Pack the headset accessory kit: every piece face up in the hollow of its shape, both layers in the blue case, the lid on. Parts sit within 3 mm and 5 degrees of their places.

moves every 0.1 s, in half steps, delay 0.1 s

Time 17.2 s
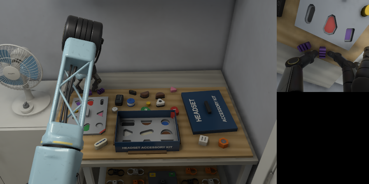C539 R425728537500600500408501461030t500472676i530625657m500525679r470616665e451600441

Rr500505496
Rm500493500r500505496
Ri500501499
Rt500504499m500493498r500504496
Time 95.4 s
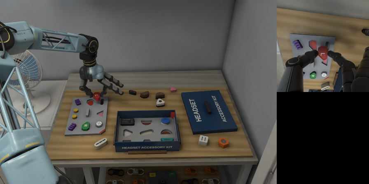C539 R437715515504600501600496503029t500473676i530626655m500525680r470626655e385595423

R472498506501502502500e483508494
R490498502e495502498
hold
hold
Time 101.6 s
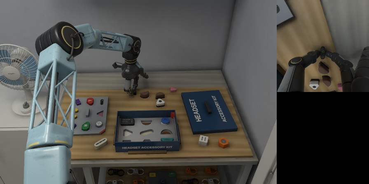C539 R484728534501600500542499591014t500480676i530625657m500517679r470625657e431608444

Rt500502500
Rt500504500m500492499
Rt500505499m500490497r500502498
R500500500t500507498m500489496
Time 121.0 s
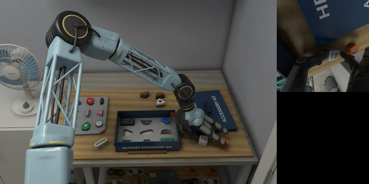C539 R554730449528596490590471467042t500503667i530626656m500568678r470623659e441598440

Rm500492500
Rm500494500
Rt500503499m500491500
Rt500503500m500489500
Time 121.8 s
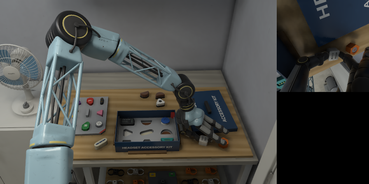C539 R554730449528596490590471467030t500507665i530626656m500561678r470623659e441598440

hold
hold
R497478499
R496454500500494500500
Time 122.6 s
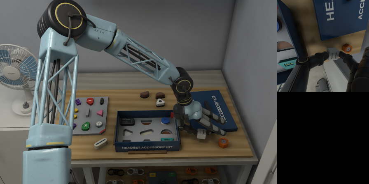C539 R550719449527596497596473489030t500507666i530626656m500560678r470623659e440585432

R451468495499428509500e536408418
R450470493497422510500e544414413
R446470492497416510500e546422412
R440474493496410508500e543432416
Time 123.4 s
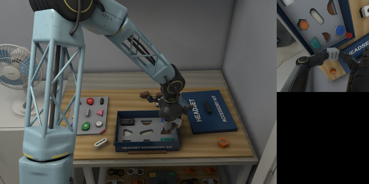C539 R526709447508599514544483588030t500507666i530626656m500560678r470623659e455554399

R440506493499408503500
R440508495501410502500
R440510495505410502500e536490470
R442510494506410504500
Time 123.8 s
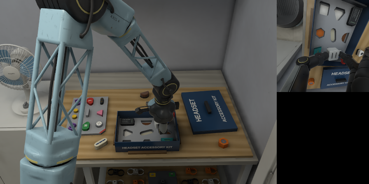C539 R513710446498599516480484596030t500507666i530626656m500560678r470623659e462549389

R443510496507410506500
R443510496507408508500
R440510495508408510500
R440510495507408512500
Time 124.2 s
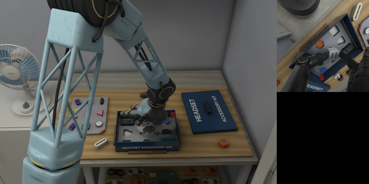C539 R501712445484598515425478563030t500507666i530626656m500560678r470623659e470548384

R443510496503414514500
R452510499502426512500
R463508499502446510500e512516521
R478506498500466506500e504512518
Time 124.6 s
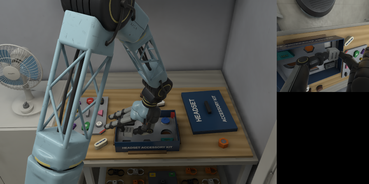C539 R490713444471596504405470511030t500507666i530626656m500560678r470623659e476551385

R489502500e502506510
R498500501498496501500e503504503
Re503502501
hold
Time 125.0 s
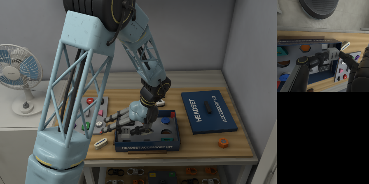C539 R488714444469595500405469500030t500507666i530626656m500560678r470623659e476552387

hold
R500522500501502502500
R500542500
R502556499499500503500
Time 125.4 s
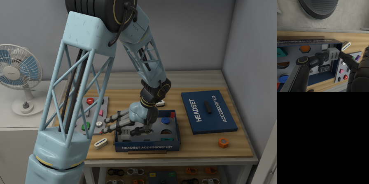C539 R488717444468595501405468501030t500507666i530626656m500560678r470623659e477553388

R500554500
R498542501501500502500
R500528500
R502512499
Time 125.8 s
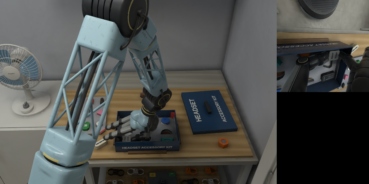C539 R488727444467594500406467501030t500507666i530626656m500560678r470623659e484559395

R500504500
hold
hold
Rt500497502m500507500
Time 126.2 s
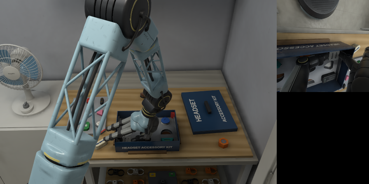C539 R488728444467594500406467501030t500507666i530626656m500560678r470623659e485560395

Rt500496503m500510499
Rt500495504m500512499
Rt500494504m500506499
Rt500493504m500503500
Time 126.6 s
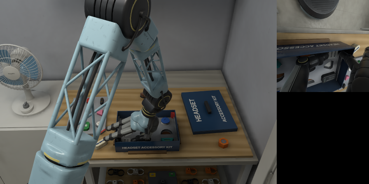C539 R488727444467594500406467501038t500506667i530626656m500567678r470623659e485560395

Rm500502500
Rm500501500
Rt500493503m500500501
hold
Rt500494503
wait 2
R500482500
R500458500
R494436500499504498500t500503499m500500499r500504496e456462467
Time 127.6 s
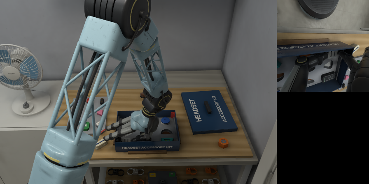C539 R488726444466594500406466501041t500502668i530626656m500566679r470623659e484559394

R482430498497512497500t500504497
R458440501491526493500t500503497
R437452502488542490500
R423464505485550489500
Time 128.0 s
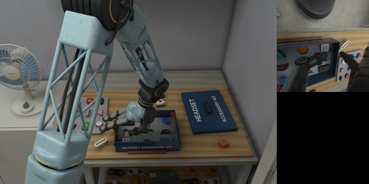C539 R484713444469595501406469511039t500504667i530626656m500566678r470623659e473551387

R422476503483552489500
R422486502481552490500
R420500504480554492500
R418524503479554495500
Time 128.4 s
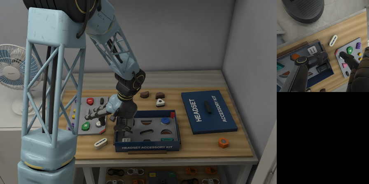C539 R468707445477597500415480548039t500504666i530626656m500566678r470623659e457545384

R425544505480550497500
R442546505484538497500
R463532503491524499500
R483516500
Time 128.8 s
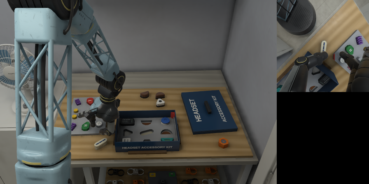C539 R453714446480598494436491577039t500504666i530626656m500566678r470623659e447549391

R497504499500504500500
hold
hold
Rt500482509m500487501
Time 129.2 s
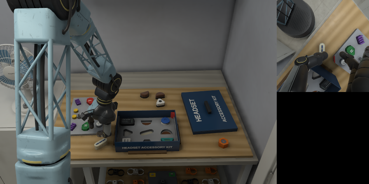C539 R451716445480598494440493580039t500504666i530626656m500566678r470623659e446549393

Rt500484507
Rt500485506m500488501
Rt500487503m500488500
Rt500487502m500488499
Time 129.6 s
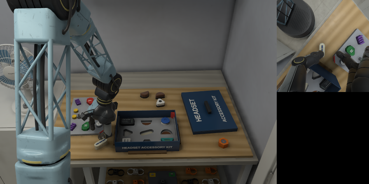C539 R451716445480598494440492580041t500490673i530626656m500555679r470623659e446549393

Rt500487502m500489500
Rt500487501m500490500
Rt500490501m500491500
Rm500491500
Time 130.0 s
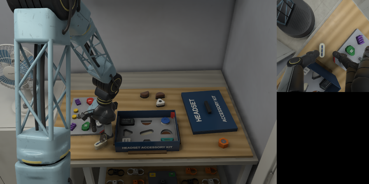C539 R451716446480598494440492580042t500476675i530626656m500541679r470623659e446549393

Rm500491500
Rm500491500
hold
R498504501
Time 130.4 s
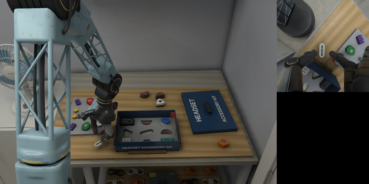C539 R451716446480598494440492580037t500470676i530626656m500530679r470623659e446549393

R499524503
R499544503e506524540
R499550503r500504496e508528544
R500542500e509524535
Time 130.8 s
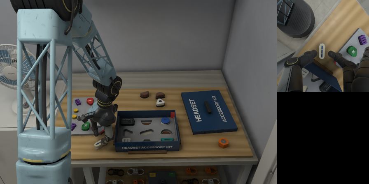C539 R451721446480598494440493580034t500470676i530626656m500527678r470623659e447552397

R500524500e507514519
R502508499e504506505
Re501500497
hold
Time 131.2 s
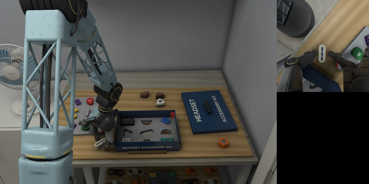C539 R451727446480598494440493580034t500470676i530626656m500527678r470623659e448555402

Rt500508500m500493500
hold
Rm500493500
Rt500503500m500494500
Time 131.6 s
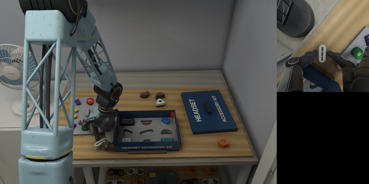C539 R451727446480598494440492580025t500474676i530626656m500522679r470623659e448555402

Rt500502500m500493499
Rt500503499m500491498
Rt500505499m500490497
Rt500506498m500489496
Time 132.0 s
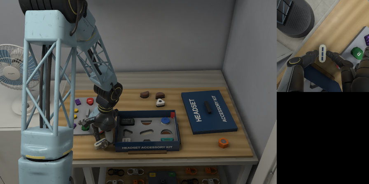C539 R451727446480598494440492580020t500476676i530626656m500519679r470623658e448555402

Rt500508498m500488496
Rt500509498
hold
hold
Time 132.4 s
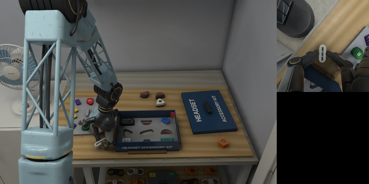C539 R451727446480598494440492580019t500477676i530626656m500519679r470623658e448555402

hold
R500478500
R500454500
R509430501500502500500
R522420507498504501500
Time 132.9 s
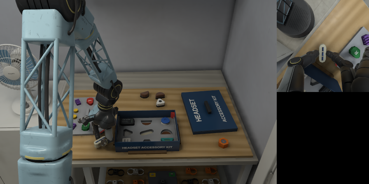C539 R451722446480598494440492580019t500477677i530626656m500519679r470623658e447553398

R553422516498510501500
R583434522498516501500
R606460527500522500500
R614486530500524500500e534514522
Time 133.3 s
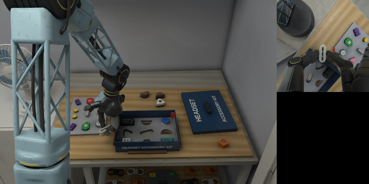C539 R461707449479598495446492584019t500477677i530626656m500519679r470623658e448547388

R616514531498524501500e540530545
R613530533498522501500e546538555
R607536528499520498500
R595532525501520497500
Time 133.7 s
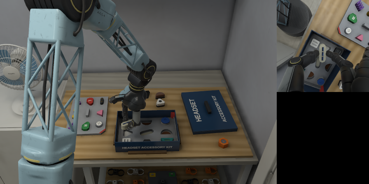C539 R485708455478597498461493592019t500477677i530626656m500519679r470623658e456552395

R573526518501516497500
R550518513502510499500
R524508506
hold
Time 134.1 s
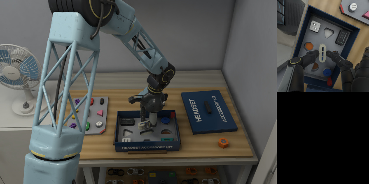C539 R501713459478598500471493596019t500477677i530626656m500519679r470623658e465558402

hold
hold
R500500500
R500502500
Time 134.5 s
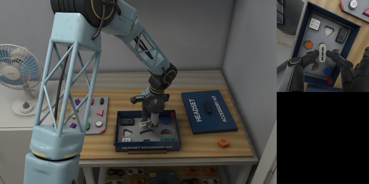C539 R502713459478598501471493596019t500477677i530626656m500519679r470623658e465558402

R500514500
R503528501503502501500
R503536501
R502534499
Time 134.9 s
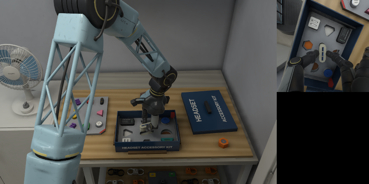C539 R502717460478598502472492596019t500477677i530626656m500519679r470623658e466560404

R499528498502500499500
R500522500
R500510500
hold
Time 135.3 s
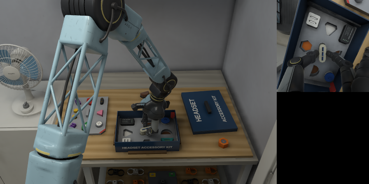C539 R502723459478598503472491596019t500477677i530626656m500519679r470623658e469563406

hold
hold
Rt500500499m500499500r500502498
Rt500501500m500499500r500501500
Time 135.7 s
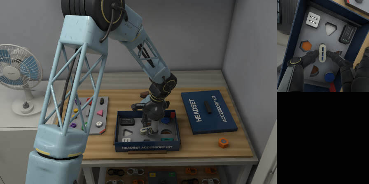C539 R502723459478598503472491596019t500477677i530626656m500519679r470623658e469563406

Rt500499500m500500499
Rm500500499
R500500500t500499500m500501500r500499501
Rt500499500m500501500r500501500
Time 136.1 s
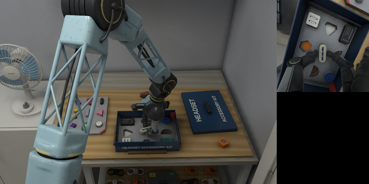C539 R502723459478598503472491596022t500475677i530626656m500521679r470623658e469563406

Rt500495500m500505500
Rt500494499i500499501m500506499
Rt500497499r500501499
Rt500500499m500502499
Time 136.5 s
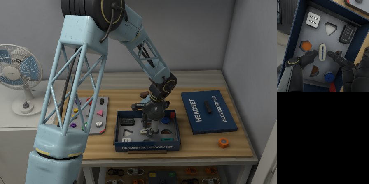C539 R502723459478598503472491596031t500471676i530626656m500525679r470622659e469563406

hold
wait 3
R507480497500504500500t500497500m500504500
R521460492501508497500t500493500m500507500
R551448481505520492500
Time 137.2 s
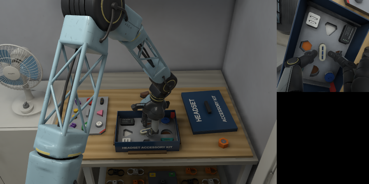C539 R502722459478598503473491596033t500471676i530625656m500527678r470623659e469562406

R579450471507532489500
R603454466508540486500e497474463
R610462463506542483500e496480472
R611476461504544482500e500490483
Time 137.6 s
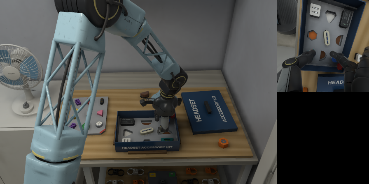C539 R517711454487598511492488599045t500465676i530625656m500533678r470623659e468556397

R616490461503546480500
R618506462502546478500
R616516463501546478500
R615524464499546479500
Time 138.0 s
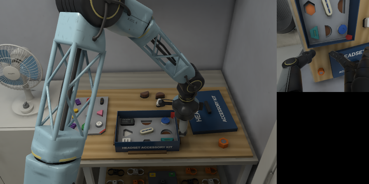C539 R541709446504599515523484596046t500464676i530625656m500533678r470623659e470555396

R613528464499546479500
R607530466496542478500
R598528470495536481500e504554567
R575522478494528485500e501550559
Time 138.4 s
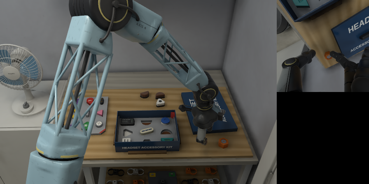C539 R565713438522597510550480584046t500464676i530625656m500533678r470623659e474563405

R551516487496520489500e499538543
R525508493e498522522
Re497508510
hold
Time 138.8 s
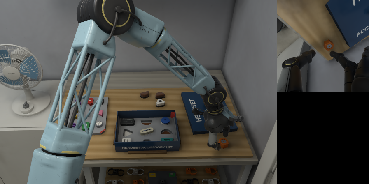C539 R577717435529595504561478577046t500464676i530625656m500533678r470623659e475571413

hold
Rt500512500i500501499m500509500r500504496
Rt500516497m500512501
Rt500517496m500512501
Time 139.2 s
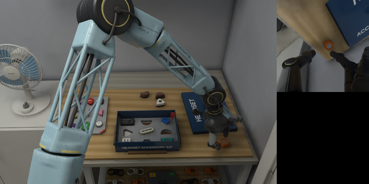C539 R577717435530595504560478577045t500466676i530625656m500535678r470623659e474571414

Rt500517496m500512501r500504496
Rt500515496m500512500
Rt500514496m500513500
Rt500514496m500513500r500504496
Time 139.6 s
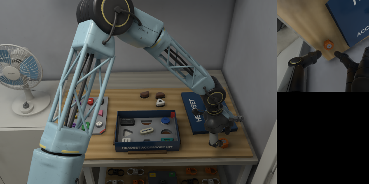C539 R577717435530595504560478577041t500486672i530626656m500551679r470623658e474571414

Rt500513496m500513499
Rm500512499
Rr500504496
hold
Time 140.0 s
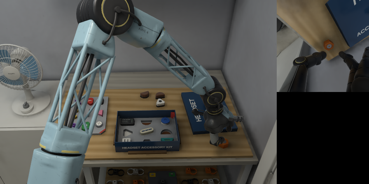C539 R577717435530595504560478577042t500501668i530626656m500566679r470624658e474571414

Rr500504496
R500502500r500504496
R500518500
R501536502r500504496
R501552502
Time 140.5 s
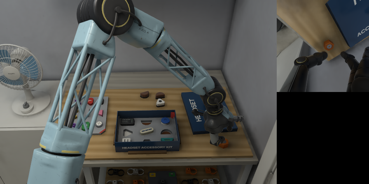C539 R577718435530595504560478577044t500503667i530626656m500570678r470625656e475571414

R499556503r500503497
R497548499500502500500
R500532500
R498516501
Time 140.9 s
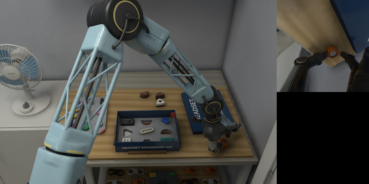C539 R577729435530595503561479576044t500503667i530626656m500570678r470627655e480577417

Rr500501499
Rt500499502
Rt500497504
Rt500498502m500493500
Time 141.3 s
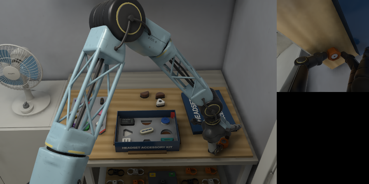C539 R577731435530595503561478576043t500504666i530626656m500570678r470627655e481578417

Rt500507495
Rt500511492m500493500
Rt500511492m500495500
Rt500508494m500494500
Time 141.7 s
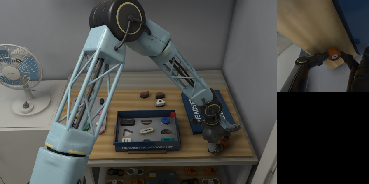C539 R577731435530595503561478576033t500508664i530626656m500565678r470627655e481578417

Rt500506494m500491500
Rt500505495m500487501
hold
hold
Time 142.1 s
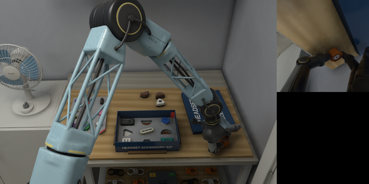C539 R577731435530595503561478576031t500512660i530626656m500567678r470627655e481578417

hold
R500478500
R494458500500502500500
R467442504500514500500e444470493
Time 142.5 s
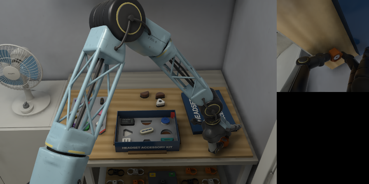C539 R577730435530595503561478576031t500512660i530626656m500566678r470627655e481577417

R436446511500528500500e421468500
R418456516500538500500e410474506
R411472514498542501500e412484509
R409482515498544501500e418490509
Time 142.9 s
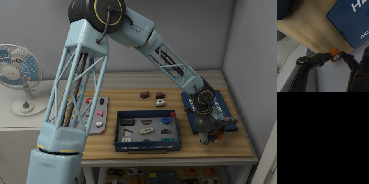C539 R566719437530595499573478565031t500512660i530626656m500566678r470627655e467570416

R406482516498544501500e422488503
R404480517498544501500e427486499
R404480517498546501500e422496503
R403482515498548501500e412506511
